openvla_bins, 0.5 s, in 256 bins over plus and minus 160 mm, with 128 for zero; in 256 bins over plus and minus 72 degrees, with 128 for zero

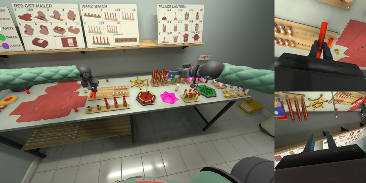R 238 -133 614, -57 -16 81, -78 42 -47, 36. L -359 -8 771, -4 59 81, -99 10 -12, 19. Base. Camera 611, 0 -75 -67

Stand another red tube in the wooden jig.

128 128 129 128 128 128 84 155 153 62 189 122 136 0 128 128 128
